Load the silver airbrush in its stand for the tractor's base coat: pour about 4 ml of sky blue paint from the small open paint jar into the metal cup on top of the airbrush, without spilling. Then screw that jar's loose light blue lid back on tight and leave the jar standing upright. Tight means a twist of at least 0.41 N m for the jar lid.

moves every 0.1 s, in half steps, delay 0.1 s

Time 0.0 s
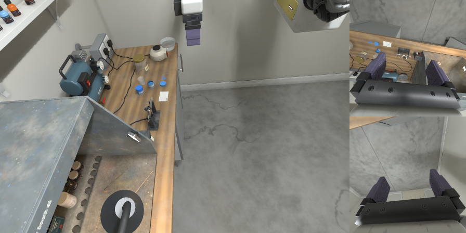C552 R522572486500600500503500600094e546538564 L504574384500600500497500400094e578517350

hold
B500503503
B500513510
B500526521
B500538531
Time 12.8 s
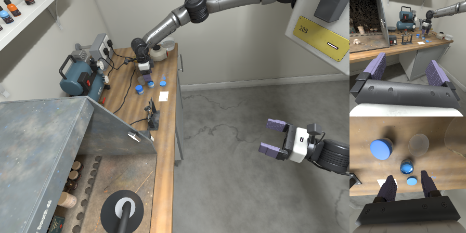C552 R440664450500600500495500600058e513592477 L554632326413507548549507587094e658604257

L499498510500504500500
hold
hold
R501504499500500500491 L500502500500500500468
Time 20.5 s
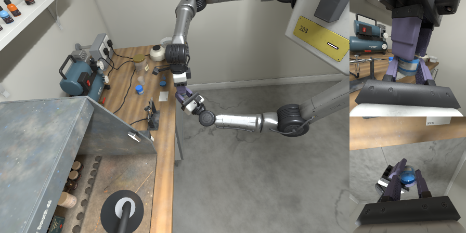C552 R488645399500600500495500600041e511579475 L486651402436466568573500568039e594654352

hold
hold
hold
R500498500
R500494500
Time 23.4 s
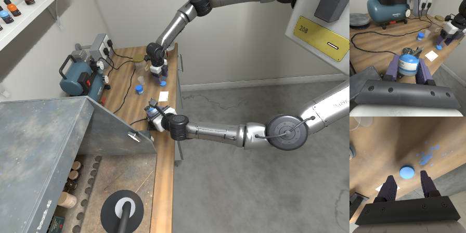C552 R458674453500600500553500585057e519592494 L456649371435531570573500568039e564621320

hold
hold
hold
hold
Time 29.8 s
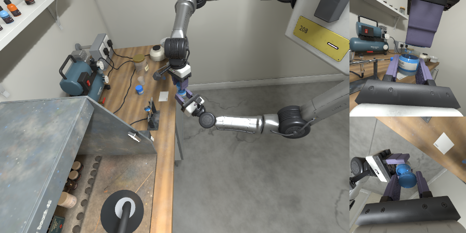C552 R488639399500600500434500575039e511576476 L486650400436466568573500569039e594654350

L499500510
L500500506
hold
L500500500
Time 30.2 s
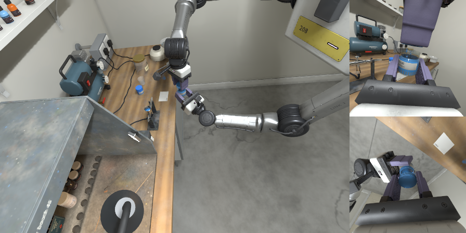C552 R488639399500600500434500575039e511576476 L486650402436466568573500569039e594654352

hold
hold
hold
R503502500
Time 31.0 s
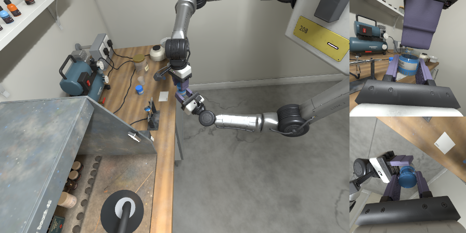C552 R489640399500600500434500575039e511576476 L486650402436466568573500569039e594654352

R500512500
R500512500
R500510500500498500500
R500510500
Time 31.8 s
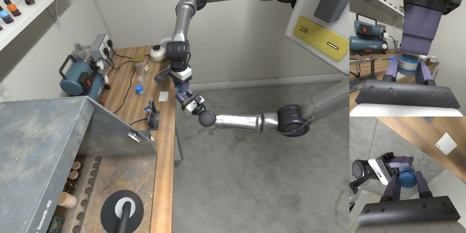C552 R489643399499600499435500576039e511578476 L486651402435466568573500569039e594654352

R500508503501540499500
R501504501501536499500
R501504501500532500500
R501504501500532500500
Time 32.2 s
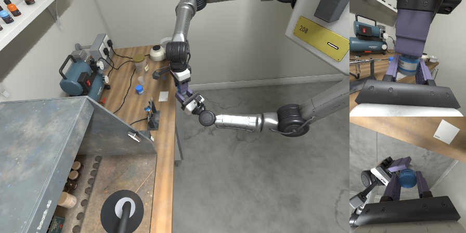C552 R488643399500600500458500591039e511578476 L486650402436466569573500568039e594654352

R501504501501532499500
R501504501501536499500e500496500
R501504501500564500500
R501504501500596500500
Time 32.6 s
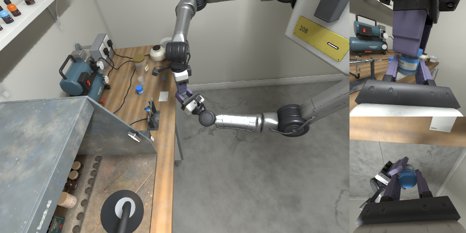C552 R488643399500600500484500599039e511578476 L486651402436466569573500568039e594654352

R501504501500610500500
R501504501500612500500
R501504501500614500500e500500500
R501506501500614500500
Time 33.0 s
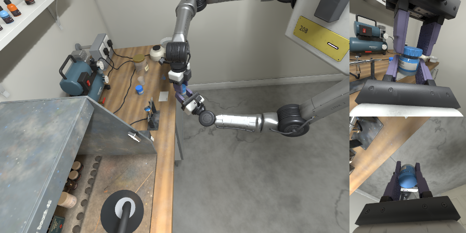C552 R488643399500600500560500580039e511579476 L486651402436466569573501568039e594654352

R501504501500612500500
R501504501500608500500
R501504501500582500500
R501504501501554499500
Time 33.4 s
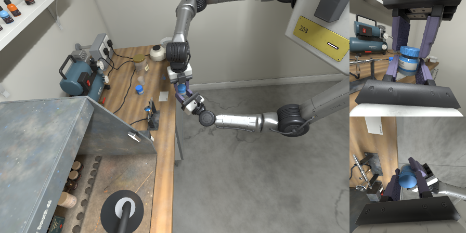C552 R488643399500600500599500514039e511580476 L486651402436466569573500568039e594654352

R501504501501540499500
R501504501500538500500e500498500
R501504501500538500500
R500504503500544500500
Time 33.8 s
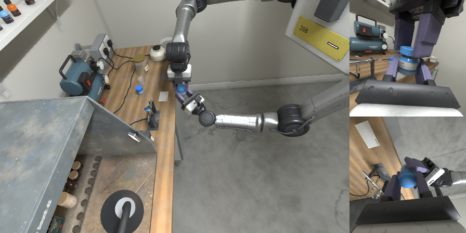C552 R489643399500600500599500483039e511580476 L486651402436466569573500568039e594654352

R501504501501570499500
R501504501501596499500
R501504501500610500500e500502500
R501504501500612500500
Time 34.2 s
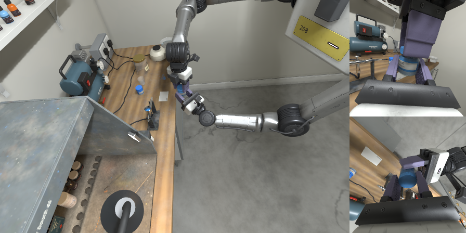C552 R488644399500600500574500433039e511581476 L486651402436466569573500568039e594654352

R501504501501612499500
R501504501501610499500
R501504501500602500500
R501506501500590500500
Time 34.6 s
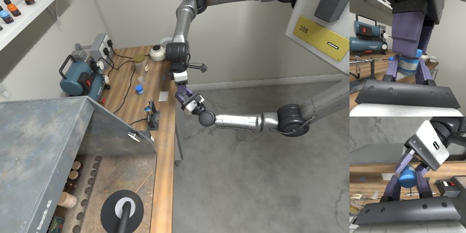C552 R488644399500600500503500400039e512582476 L486651402436466569573500568039e594654352

R501504501501576499500e500500500
R501504501501562499500
R500504503500550500500
R501504501500542500500
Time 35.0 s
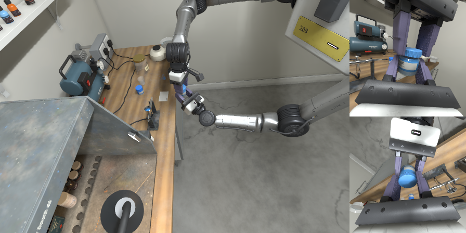C552 R488644399500600500452500412039e512582476 L486651402436466569573500568039e594654352

R501504501501534499500
R501504501501528499500
R501504501500520500500
R500500500500494500500 L500500500500500500500
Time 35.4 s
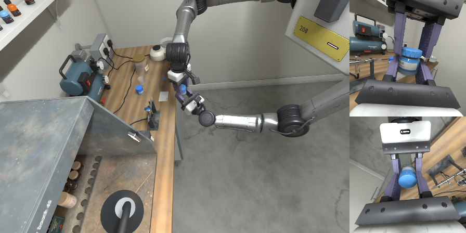C552 R489644399500600500435499424038e512583476 L486651402437466569574500568039e594654351

hold
hold
hold
hold
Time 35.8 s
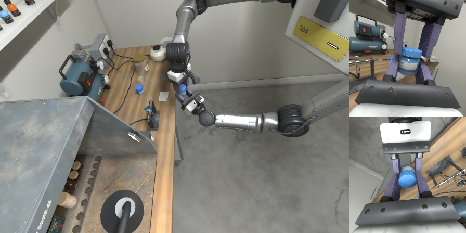C552 R488644399500600500437499422039e512583476 L486651402436466569573500568039e594654351

R500500500500502500500
R500500500500508500500
R500500500500510500500
R500500500500510500500
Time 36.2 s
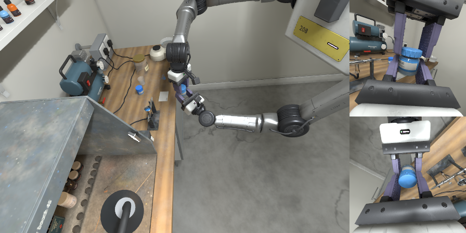C552 R489644399500600500435500424038e512583476 L486651402437466570574500567039e594654351

L500500500500496500500
R500500500500506500500
R499500501500506500500
L497500500500496500500
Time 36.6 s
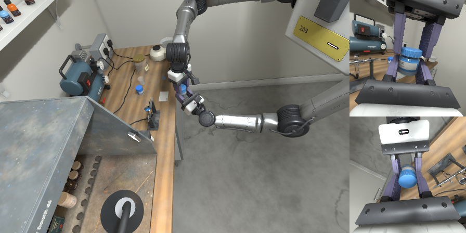C552 R489644399500600500433500426038e512583476 L486651402437466570574500567039e594654351

hold
R500500500500506500500 L500500500
R501500499500512500500
R500500500500516500500 L500500500500496500500
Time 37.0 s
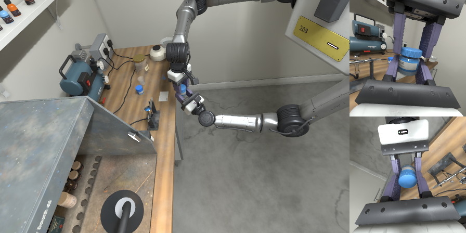C552 R488644399500600500431500427038e512583476 L486651402437466570574500567039e593654351

R500500500500520500500
R500500500500520500500
R500500500500518500500
R499500499500514500500 L499500499500494500500
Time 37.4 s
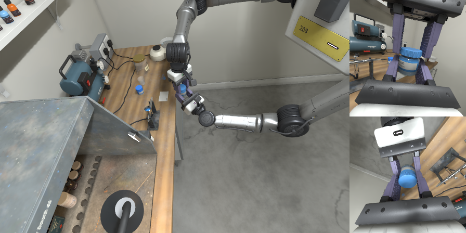C552 R489644399500600500424500435038e512584476 L486651402437466570574500567039e594654351

R499500499500510500500
hold
hold
hold
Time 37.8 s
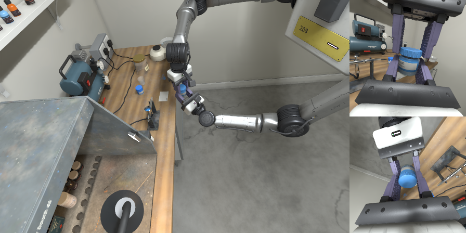C552 R489644399500600500422500438038e512584476 L486651402437466569574500567039e594654351

hold
R499498499
hold
hold
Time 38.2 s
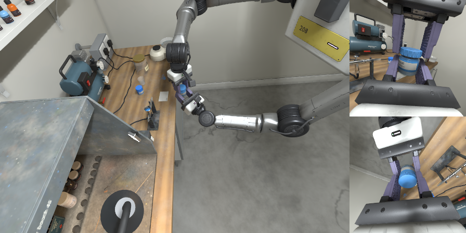C552 R488644399500600500422500438038e512584476 L486651402437466569574500567039e594654351

L500500500499498501523
hold
hold
L499500501500496500500
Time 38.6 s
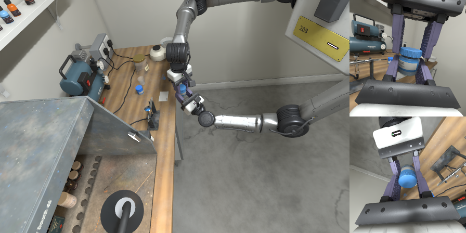C552 R488644399500600500421500438038e512584476 L486651402437466570574500567041e593654351

L500500500
hold
hold
R500500500500498500500
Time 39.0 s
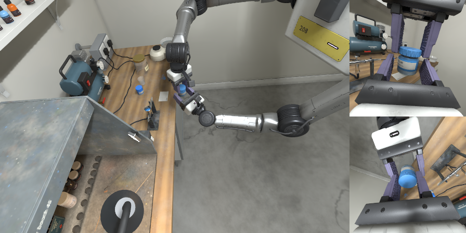C552 R488644399500600500420500440039e512584476 L486651402436466569574500568062e594654351

hold
hold
R493500507 L503500497
R484500520 L510500490
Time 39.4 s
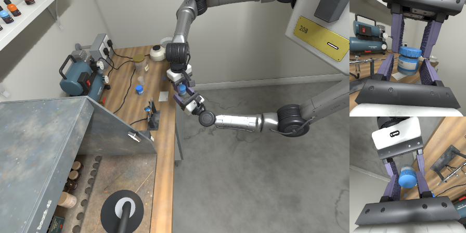C552 R488644399500600500421500439038e512584476 L486651402436466569573500568062e594654351

R469500536 L518500481
R452500551 L526500472
R441500563 L529500467
R439498568 L531500466
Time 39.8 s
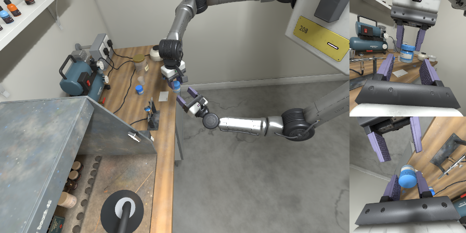C552 R480644408500600500421500439038e513583480 L490651397436466569573500568062e598656348

R437500570 L531500466
R436504569 L531500466
R434514570e506496517 L526498469
R434526570 L522500477
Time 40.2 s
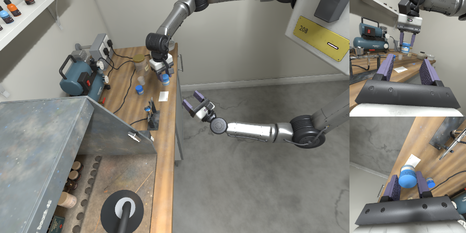C552 R466645423500600500421500439038e515584486 L497651390436466569573500568062e605660342

R436536571 L514500485
R437548570
R441554566
R447556557
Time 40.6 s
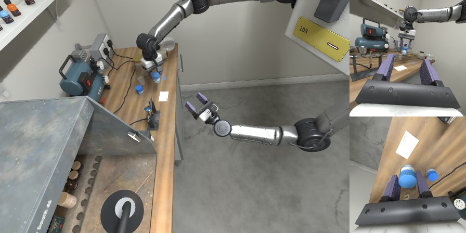C552 R452653438500600500421500439038e515586487 L499651387436466569573500568062e609661339

R462556541
R478556523
R490552510
R496544502
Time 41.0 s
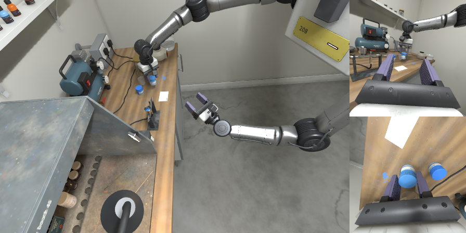C552 R445665446500600500421500439039e515593482 L499651387436466569573500568062e609661339

R500532497
R500520497
R500512500
R500508500500498500500
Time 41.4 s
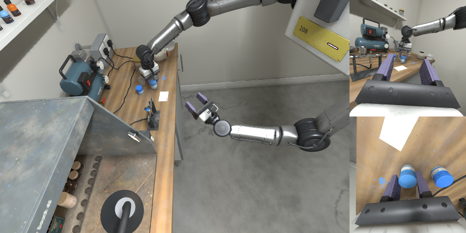C552 R445672446500600500421500439039e515597479 L499651387436466569573500568062e609661339

R500506500
R500506500
R500506500
hold
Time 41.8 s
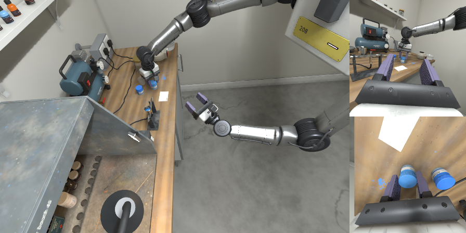C552 R445673446500600500421500438039e515598478 L499651387436466569573500568062e609661339

hold
hold
R500500500500500500518
hold
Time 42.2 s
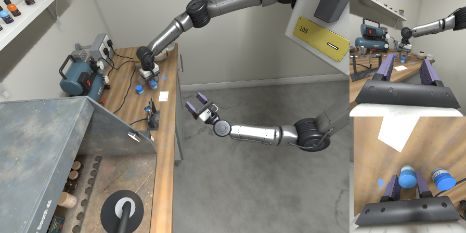C552 R445673446500600500421500438039e515598478 L499651387436466569573500568062e609661339

hold
hold
hold
hold
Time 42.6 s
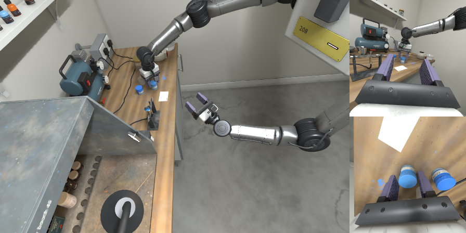C552 R445674446500600500421500438052e515598478 L499651387436466569573500568062e609661339

hold
hold
hold
hold
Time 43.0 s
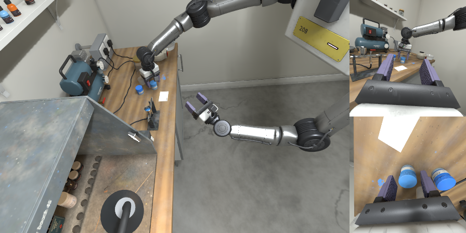C552 R445674446500600500421500438057e515598478 L499651387436466569573500568062e609661339

R500498500
R500492500
R500480500
R500464500
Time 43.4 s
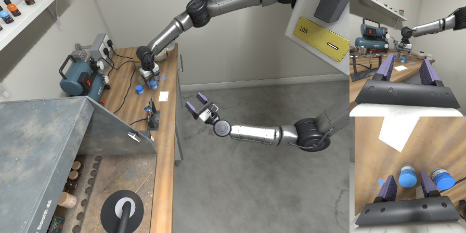C552 R445672446500600500421500438057e515598478 L499651387436466569573500568062e609661339

R500454500
R499448501
R499448501
R499450499
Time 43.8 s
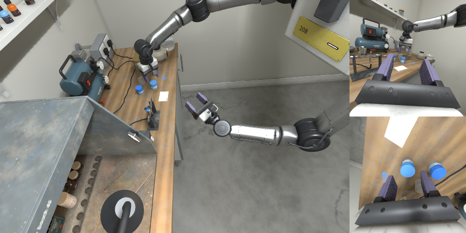C552 R445662446500600500421500438057e515593482 L499651387436466569573500568062e609661339

R500460500
R500474500
R501488499
hold
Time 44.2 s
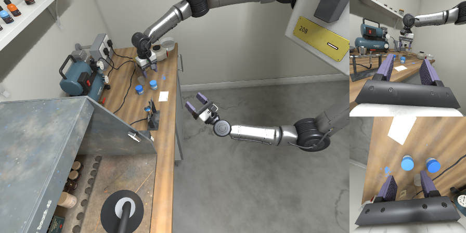C552 R445655446500600500421500438057e515589484 L499651387436466569573500568062e609661339

R500500500
hold
hold
hold
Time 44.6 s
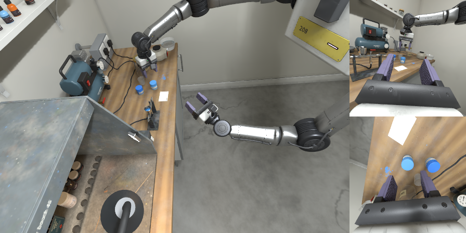C552 R445655446500600500421500438057e515589484 L499651387436466569573500568062e609661339

hold
L500500497
hold
hold
